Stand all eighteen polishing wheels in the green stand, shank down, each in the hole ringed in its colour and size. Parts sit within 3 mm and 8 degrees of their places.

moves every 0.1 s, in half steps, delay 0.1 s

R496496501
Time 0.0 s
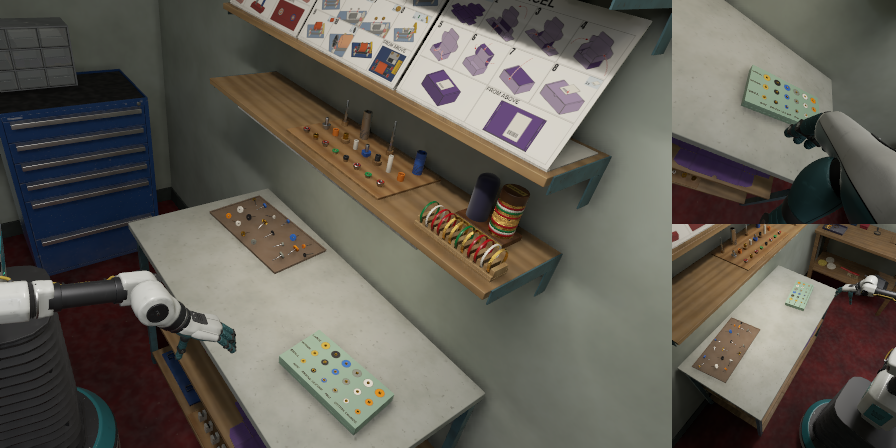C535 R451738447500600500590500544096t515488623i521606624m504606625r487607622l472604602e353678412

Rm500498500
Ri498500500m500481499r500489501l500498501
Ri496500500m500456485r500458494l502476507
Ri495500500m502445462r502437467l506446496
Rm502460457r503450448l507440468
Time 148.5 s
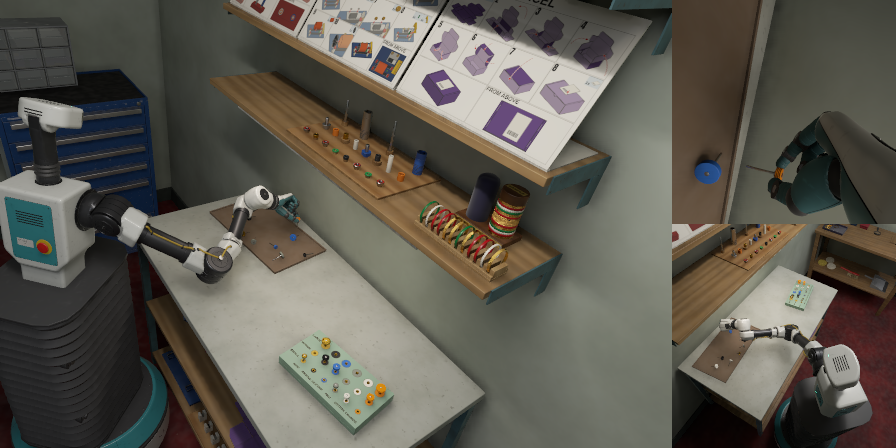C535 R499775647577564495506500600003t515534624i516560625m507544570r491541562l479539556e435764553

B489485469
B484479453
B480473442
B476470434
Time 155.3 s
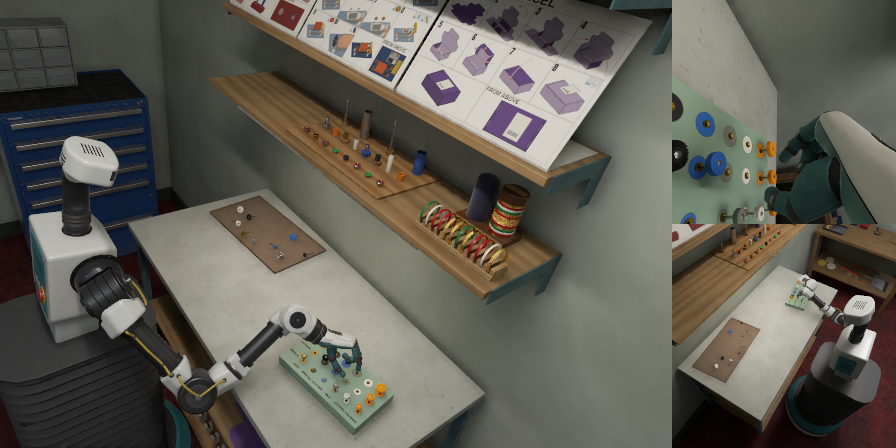C535 R543774475535584458593473525017t515524624i515570625m507543574r490540566l479539559e444782457

R468492617544550497500
R466494623544548497500
R464496626544548497500
R463500628544548495500
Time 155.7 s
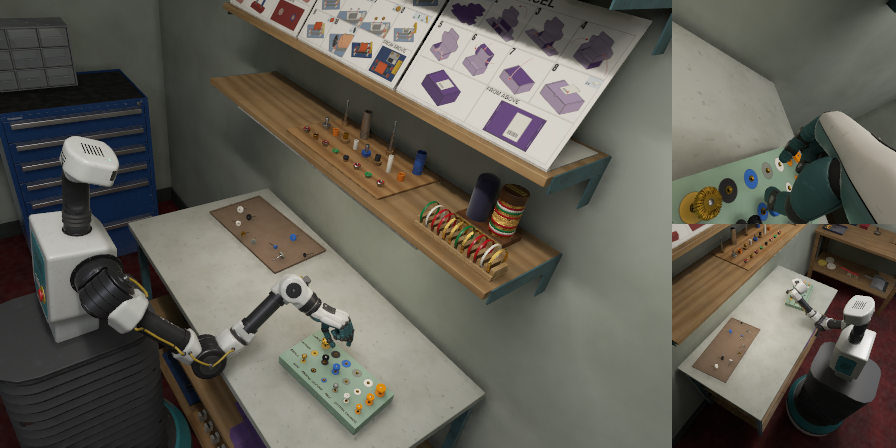C535 R537774499525594476594470484017t515524624i515570625m507543574r490540566l479539559e443783487

R463500630542546496500
R461502628542544496500
R460502624540542496500
R459506620538540494500
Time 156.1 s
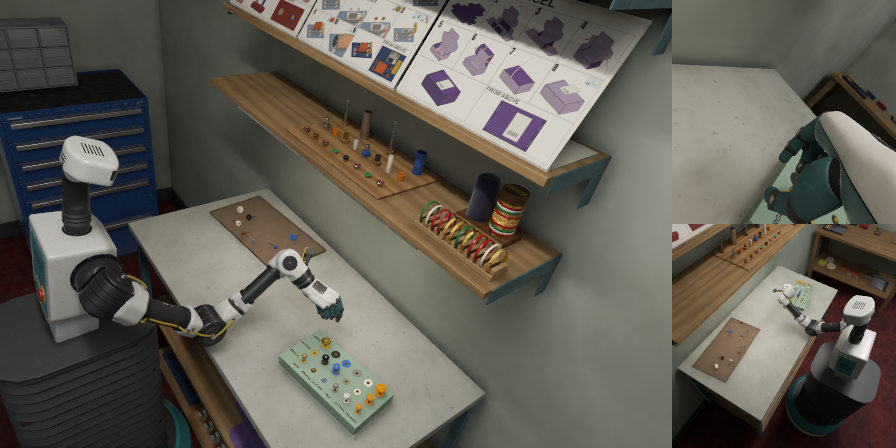C535 R529775525524597496583477449017t515524624i515570625m507543574r490540566l479539559e437779510

R460506614533538493500
R459508610531536494500
R459508608531536494500
R457512602531534494500
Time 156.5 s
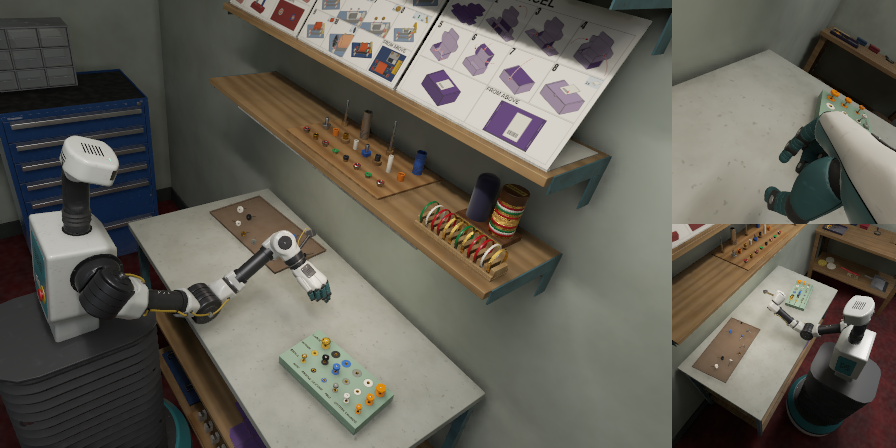C535 R522778548529595511566488426017t515524624i515570625m507543574r490540566l479539559e431772524

R458514596529532492500
R464518577523524493500
R474518554518516496500
R485512527510510498500
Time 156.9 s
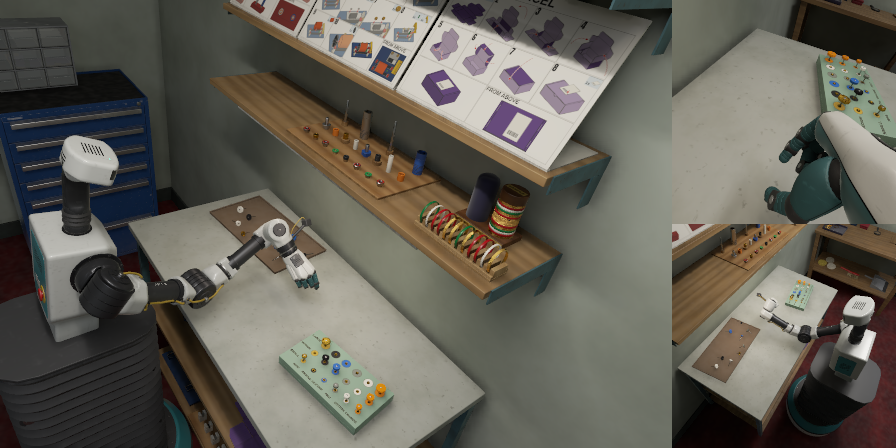C535 R516781563535592519553497415017t515524624i515570625m507543574r490540566l479539559e426769530

hold
hold
hold
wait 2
R498498498
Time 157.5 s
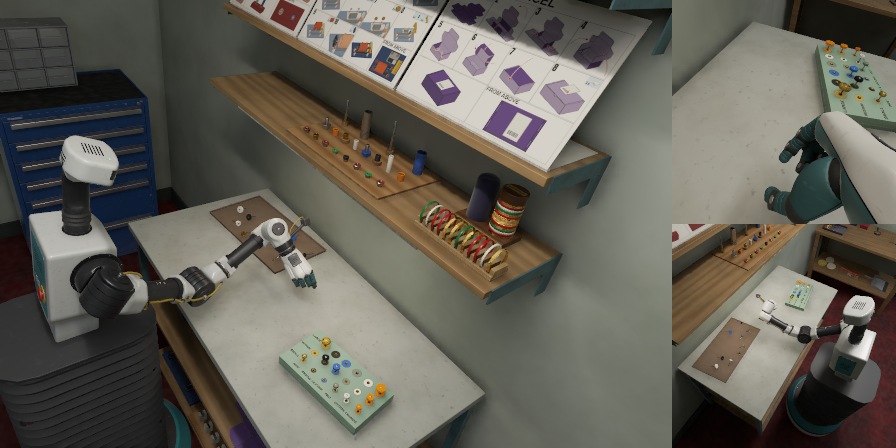C535 R515782565536591521550500413017t515524624i515570625m507543574r490540566l479539559e425768532

hold
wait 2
B499502503
B497508514
B493518530
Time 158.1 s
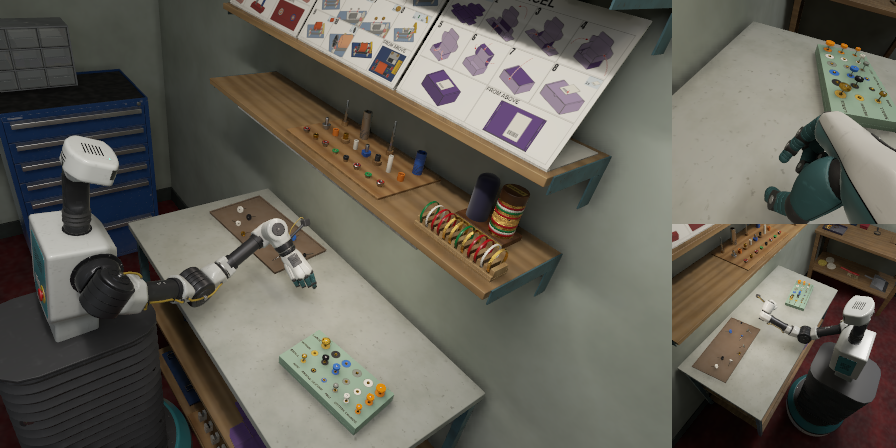C535 R514782566536591521551500414017t515524624i515570625m507543574r490540566l479539559e423768533

B488528546
B484535558
B482539565
B481542570
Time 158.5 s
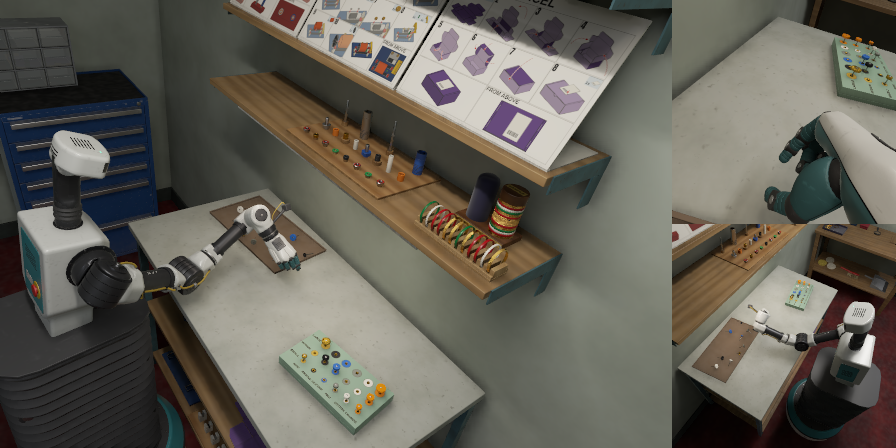C535 R491782596533591526563500422017t515524624i515570625m507543574r490540566l479539560e404768552

B482541568
B484536562
B486530551
B490523538
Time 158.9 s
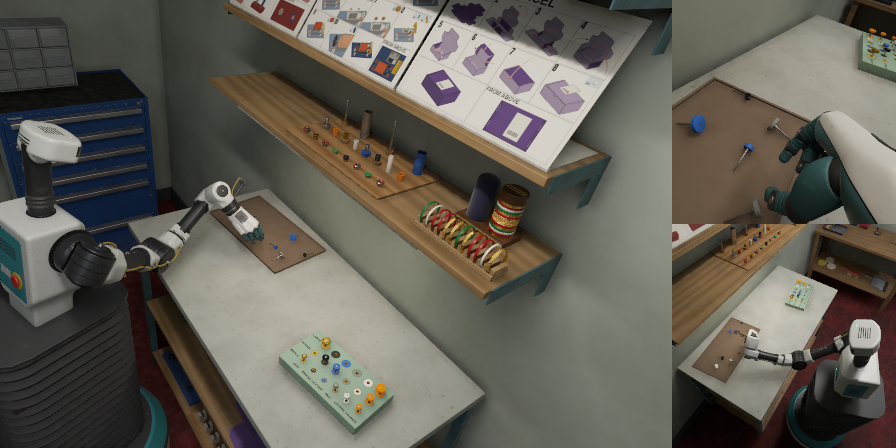C535 R454782629527591532576499435017t515524624i515570625m507543574r490540566l479539560e379768568

B495512520
hold
hold
hold
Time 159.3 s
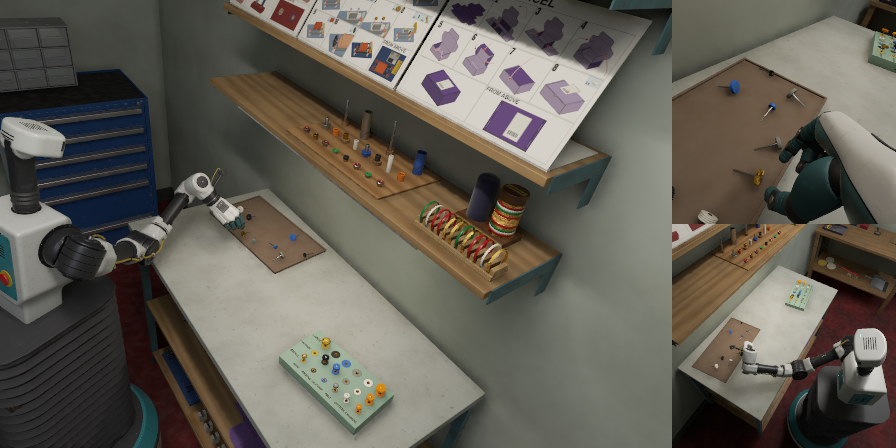C535 R444782636526591533580499439017t515524624i515570625m507543574r490540566l479539560e374768571

hold
hold
hold
hold
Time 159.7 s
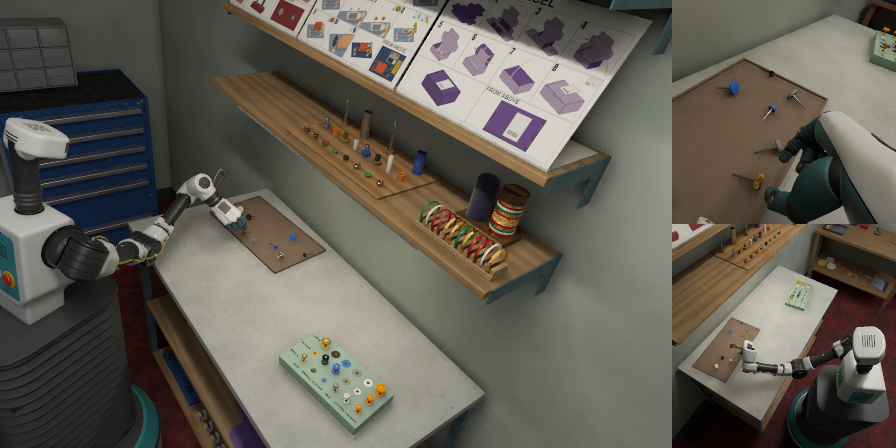C535 R444782636526591533580500439017t515524624i515570625m507543574r490540566l479539560e374768571

hold
R508512509
R516530519
R517546521
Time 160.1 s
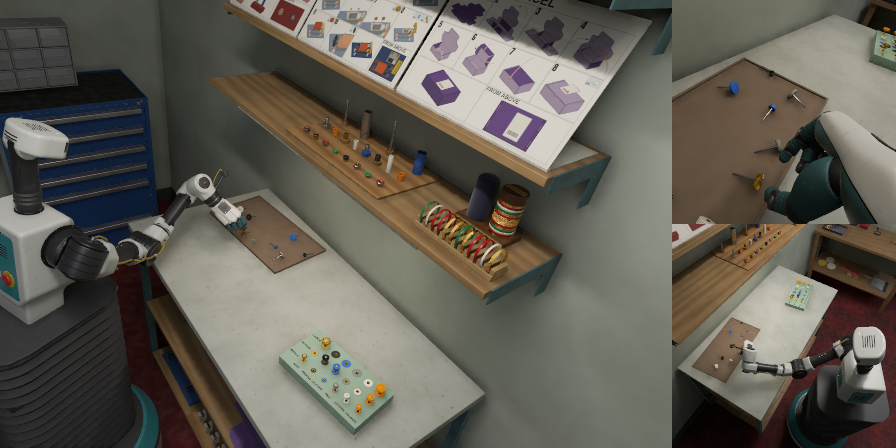C535 R445784637526591533580500439017t515524624i515570625m507543574r490540566l479539560e375767571

R513550516
R506540507
R500524502
hold
